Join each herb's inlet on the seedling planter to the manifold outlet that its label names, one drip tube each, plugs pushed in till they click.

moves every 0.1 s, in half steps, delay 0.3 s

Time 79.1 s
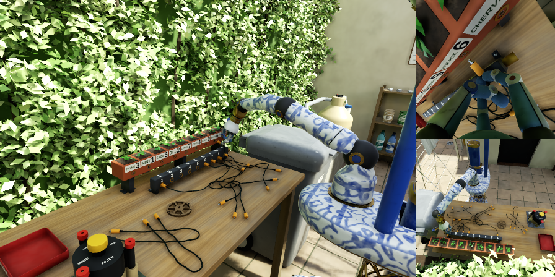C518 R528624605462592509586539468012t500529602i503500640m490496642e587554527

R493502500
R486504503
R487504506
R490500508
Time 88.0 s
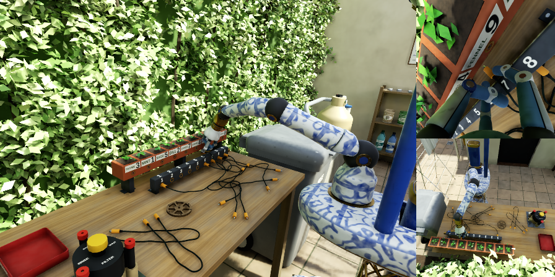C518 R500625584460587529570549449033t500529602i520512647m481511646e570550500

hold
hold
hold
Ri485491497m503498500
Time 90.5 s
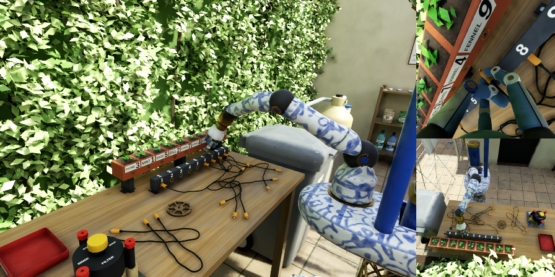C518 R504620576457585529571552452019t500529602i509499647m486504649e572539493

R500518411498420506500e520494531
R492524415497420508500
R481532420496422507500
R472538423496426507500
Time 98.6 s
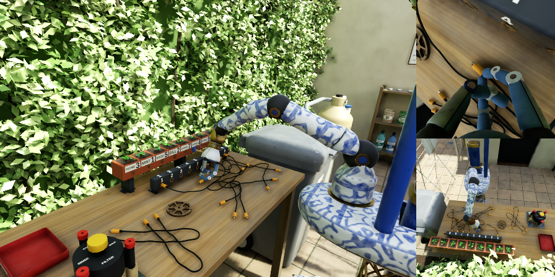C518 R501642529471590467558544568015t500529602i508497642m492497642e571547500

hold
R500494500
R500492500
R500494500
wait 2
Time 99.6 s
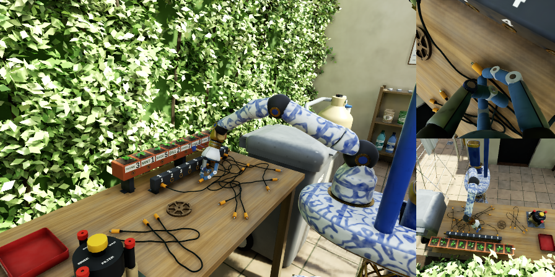C518 R501640529471590467558544568015t500529602i508497642m492497642e571547500

Ri503505502m497504502
Ri496503502m504503502
Ri492501502m508502502
hold
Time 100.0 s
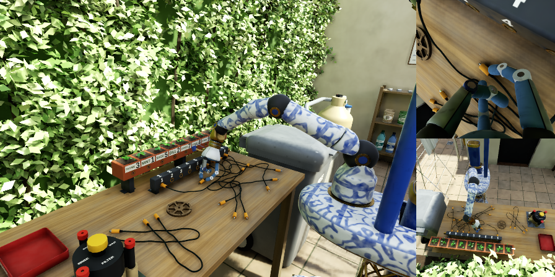C518 R501640529471590467558544568031t500529602i520504644m480504644e571547500

Rm504500501
Ri498500500
Rm502500500
Rm501500500
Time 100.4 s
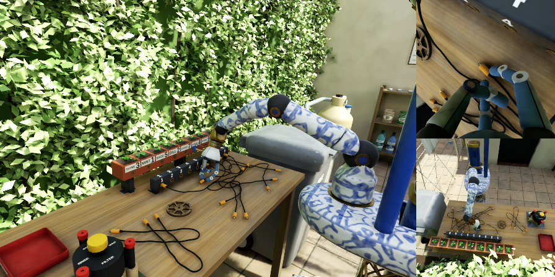C518 R501640529471590467558544568027t500529602i516507646m484508646e571547500

R500500500
R500502500
R500506500
R500506500
R500506500
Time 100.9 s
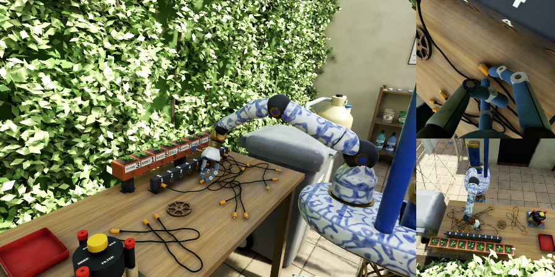C518 R501641529471590467558544568024t500529602i514507646m486508647e571547500

hold
hold
hold
Ri488494496m512494496
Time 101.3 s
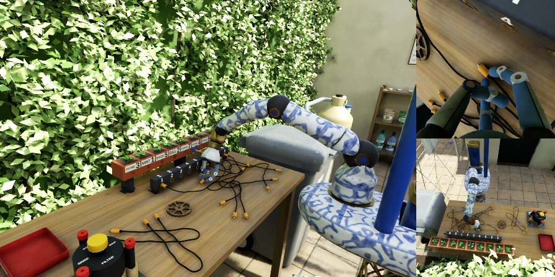C518 R501642529471590467558544568024t500529602i514507646m486508647e571547500

Ri479489486m521488486
Ri478488484m521488485
Ri478489482m522489482
Ri476494482m524494482
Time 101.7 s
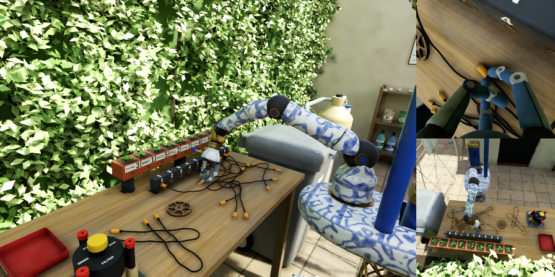C518 R501642529471590467558544568018t500529602i510505645m490505645e571547500

Ri476496483
Ri476498483m524498484
hold
hold
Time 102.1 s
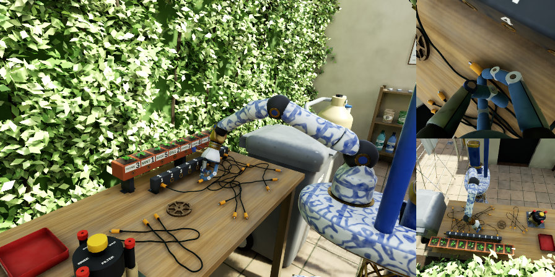C518 R501642529471590467558544568014t500529602i507497641m493496641e571547500

Ri499502496m501502496
Ri507507498m492506498
Ri510508499m489508499
Ri514509502m486509502
Ri509506506m492506506
Ri500502505m501503505
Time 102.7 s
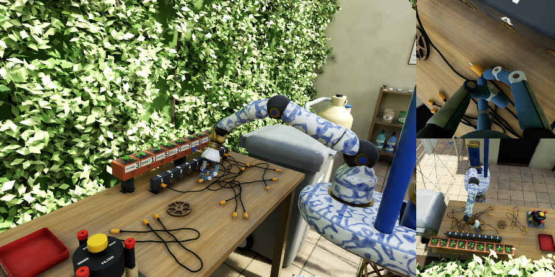C518 R501642529471590467558544568016t500529602i509501639m490499639e571547500

Ri494500504m506501504
Ri494500502m506501502
Ri496500502
Rm502501501
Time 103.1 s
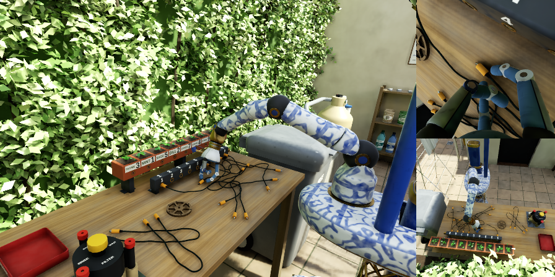C518 R501642529471590467558544568030t500529602i519507644m481507645e571547500

Ri499500501
hold
R500500500
R496504499
R492506497
R494504498
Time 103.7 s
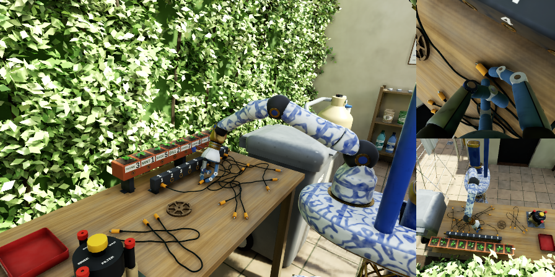C518 R501642529471590467558544568024t500529602i514507647m486508646e571547500

hold
hold
Ri498499500m502499500
Ri481489487m519489487
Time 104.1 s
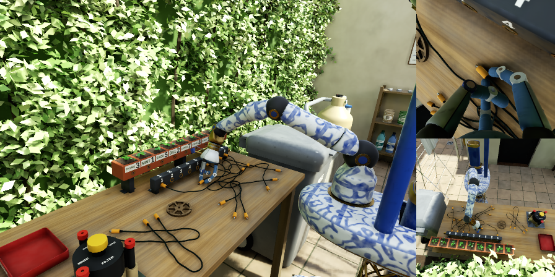C518 R500643529471590466558544568024t500529602i514507647m486508646e570549500

Ri480489486m520488486
Ri479489484m522487483
Ri477493482m523492482
Ri475497482m525496482
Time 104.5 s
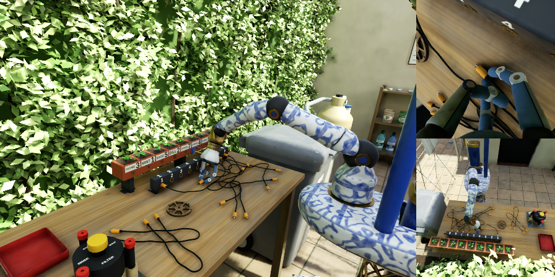C518 R500643529471590467558544568019t500529602i510505645m490506645e570549500

Ri475499482m524498483
Ri478498484
hold
Ri478497484
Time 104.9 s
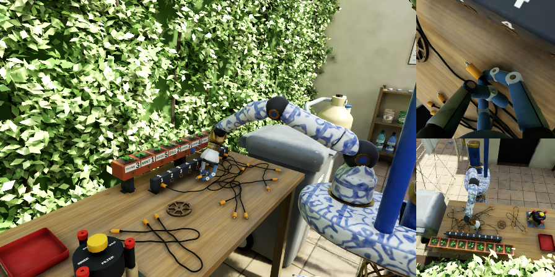C518 R500643529471590467558544568011t500529602i505497639m496495638e570549500

hold
hold
hold
R500496500
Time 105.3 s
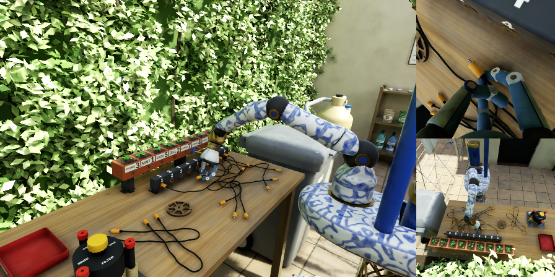C518 R500643529471590467558544568011t500529602i505498639m496495638e570549500

R500494500
hold
hold
hold
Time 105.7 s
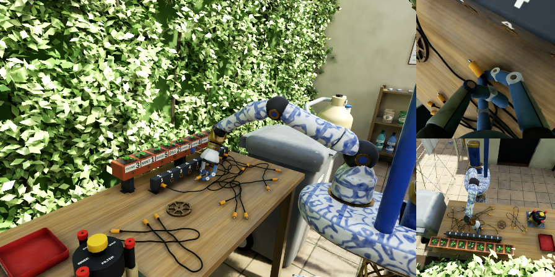C518 R500643529471590467558544568011t500529602i505498639m496495638e570549500

hold
Ri499507503m500509504
Ri505508506m494511507
Ri507508506m492511507
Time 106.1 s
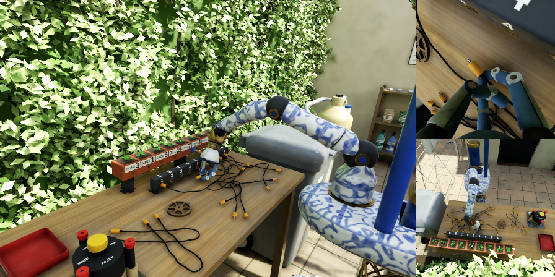C518 R500642529471590467558544568011t500529602i505498639m496495638e570548500

Rm493507505
R500498500i504502502m495503503
hold
hold
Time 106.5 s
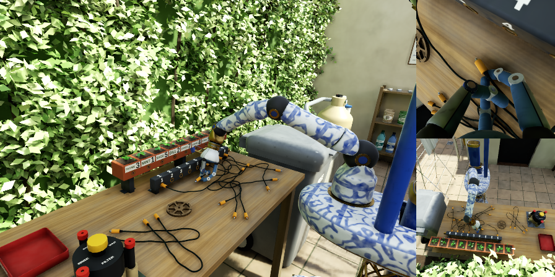C518 R500642529471590467558544568017t500529602i509506644m492504644e570548500

hold
hold
hold
R506504509
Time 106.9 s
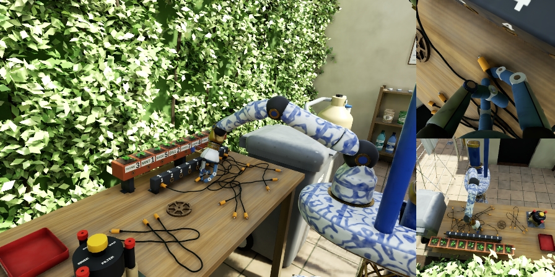C518 R500642529471590467558544568023t500529602i513508646m487507647e570548500

R512506518
R514504522
R516502523
R517500518
R514500514
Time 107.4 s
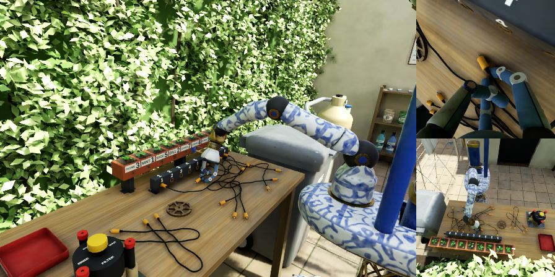C518 R501643531471590467559544568023t500529602i513508646m487507647e571549501

R509500508
hold
Ri501500500
hold
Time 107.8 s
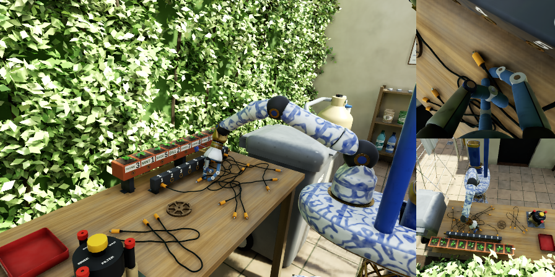C518 R504643535471590466558544568023t500529602i513508646m487507647e572549504

hold
hold
hold
R488500507
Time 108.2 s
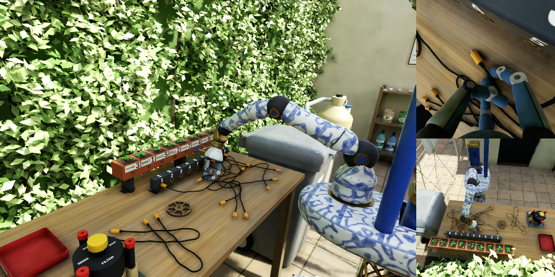C518 R505643535471590467558544568023t500529602i513507646m487507647e572549504

R478500512
R479498503495504504500
R484492492491508511500
R491484492488512514500
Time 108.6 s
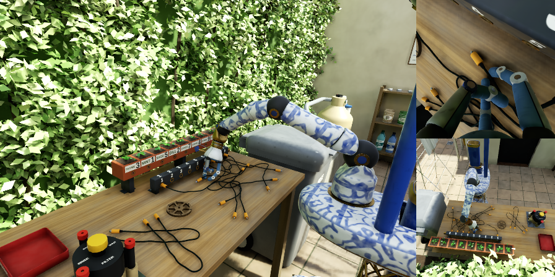C518 R504643536471590467558544568023t500529602i514507646m487507647e572550504

R497478498486514514500
R500478500486512514500
R498482499488510511500
R498488499493506507500
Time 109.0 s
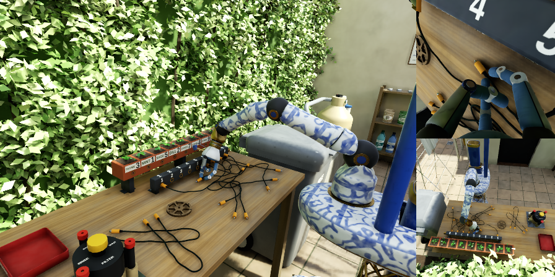C518 R500642535464586463559551562023t500529602i513507646m487507647e573550507

hold
hold
hold
hold
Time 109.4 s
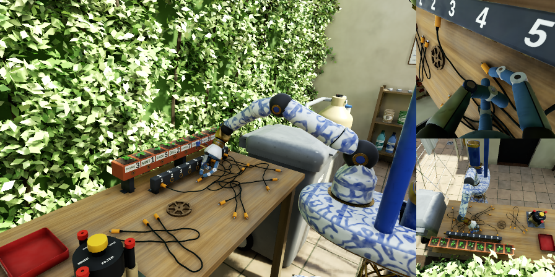C518 R499638535455579459559561553023t500529602i513507646m487507647e576547509

Ri497498500m503499500
hold
hold
hold
Ri499500500
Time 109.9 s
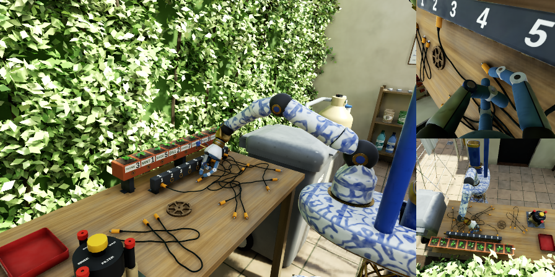C518 R499638535454579459559561553022t500529602i513507646m488507647e576547509

hold
hold
hold
hold
R500510500
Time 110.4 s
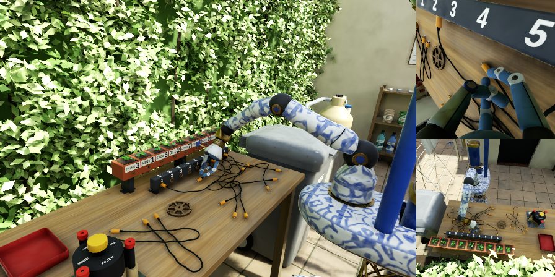C518 R499638535454579459559561553019t500529602i510506646m490506647e576547509

R499520502
R499520502
R500518500
R500514500
R500512500
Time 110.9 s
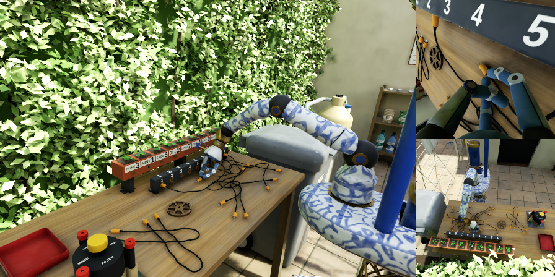C518 R499640535454579459559561553019t500529602i510506646m490506647e575548510

R500510500
R500508500
hold
Ri500502501
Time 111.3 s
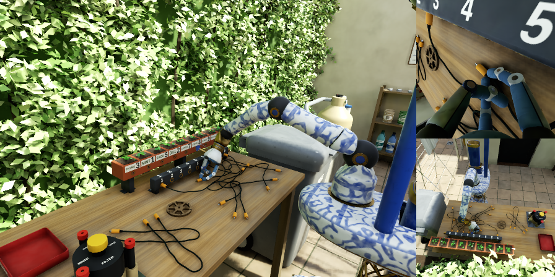C518 R499643535454579459559562553019t500529602i510506646m490506647e575551511

Rm500503501
Ri500504502
Ri500506502m501505502
Rm501506502
Ri491499496m510498496
Ri482492487m518492487
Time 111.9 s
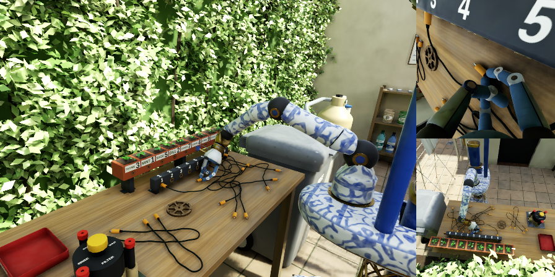C518 R499644536454579459559562553018t500529602i510505646m490505646e575551511

hold
Ri484494489m516494489
Ri485499492m514499492
hold
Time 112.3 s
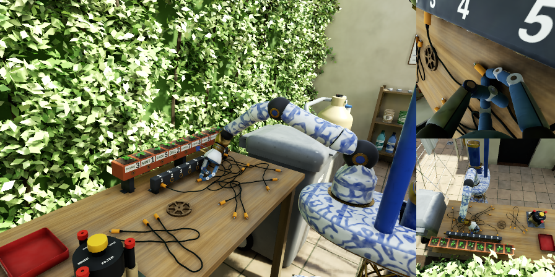C518 R499644536454579459559561553015t500529602i508503645m492503645e575551511

Ri486500493m514500493
hold
hold
hold
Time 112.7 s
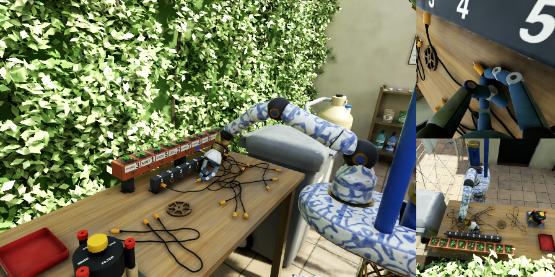C518 R499644535454579459559561553014t500529602i508501644m492501644e575551511

R505466503505508503500
R511434509510518507500e520428470
R523428527514534512500e533412465
R534442549519550515500
R544456561523560513500
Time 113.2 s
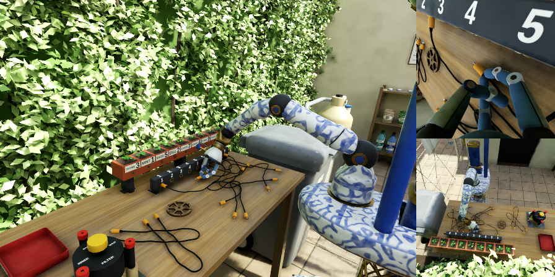C518 R500639536451579463560561552014t500529602i508501644m492501644e576548510

R546468564520564509500
R547478570517566507500
R549484574515566503500
R551488575510566499500
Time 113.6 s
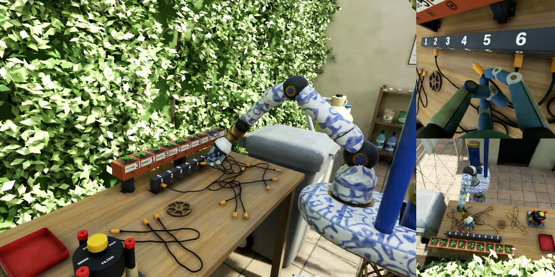C518 R507627548435576497570562534014t500529602i508501644m492501644e585528503

R547488573503562499500
R539488564496546499500
R529490553493532500500
R525490548492528502500e525500534
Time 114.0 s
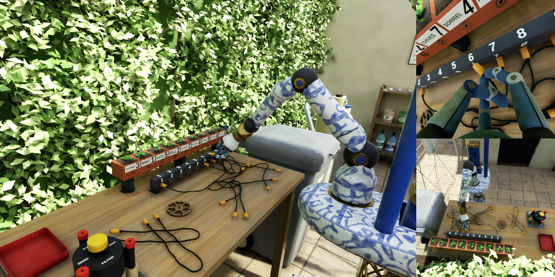C518 R518624566441573535578562502014t500529602i508501644m492501644e591521499

R525488553489526505500
R532488574484528509500
R535492588479528510500
R520500588479522510500
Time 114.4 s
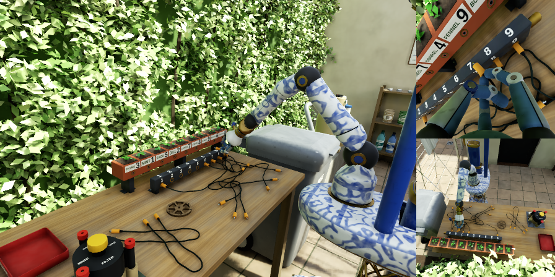C518 R525621578451575544575562478014t500529602i508501644m492501644e596520504

R501506578483514510500
R482510560489506509500
R474512538494500506500
R483508518
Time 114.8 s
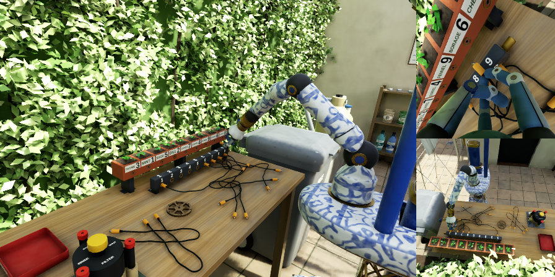C518 R531620597453578541565562456014t500529602i508501644m492501644e590527507

hold
hold
hold
hold
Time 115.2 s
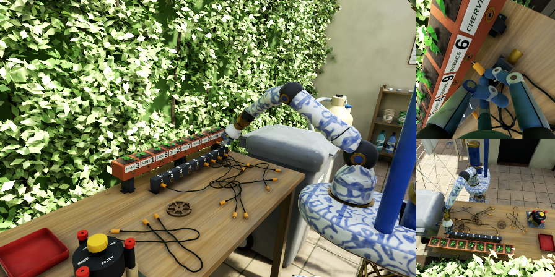C518 R526623603451578538563562453014t500529602i508501644m492501644e586536513

R499496504498496499500
R500494507494492494500
R499494509493490493500
R499494509494490494500
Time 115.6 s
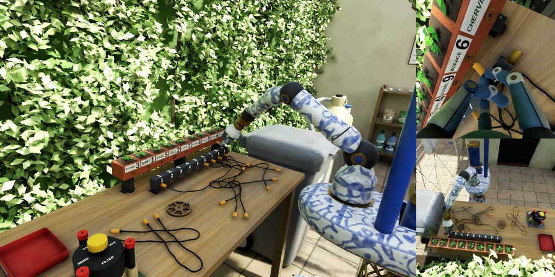C518 R526622603451578538563562453014t500529602i508501644m492501644e587536513

R498496506496494495500
R497498505
R495500504
R494500506
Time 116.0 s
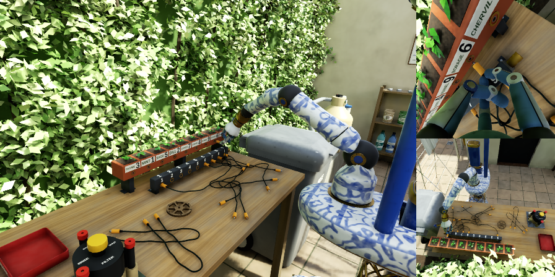C518 R526621605452582531569557455014t500529602i508502644m492501644e586539516

R493498507
R493498507
R491498506
R491498506
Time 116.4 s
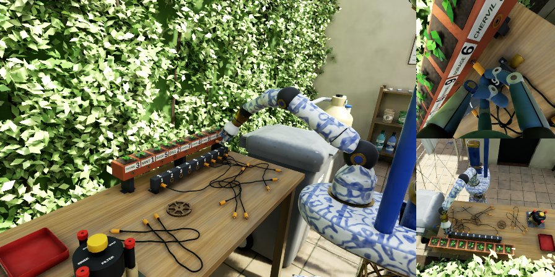C518 R525621606453583531569556455014t500529602i508502644m491501644e585541517

R494498506
hold
hold
hold
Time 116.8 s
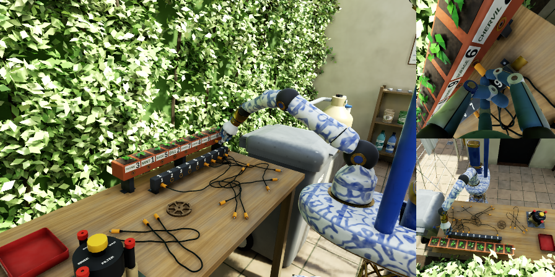C518 R523621607453583530570556455015t500529602i508504644m491503644e584543517

hold
R493498507502500504500
R489496512506500506500
R489496512507500507500
R489498509508500510500
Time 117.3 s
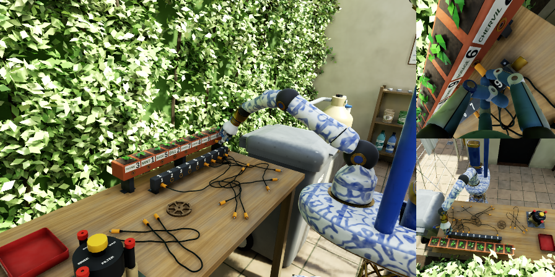C518 R523621607453583530570556455016t500529602i508505644m491504644e584543518

R487498508508500510500
R486500510507502507500i487491492m515491491
R487498508506502506500
Rm515490491
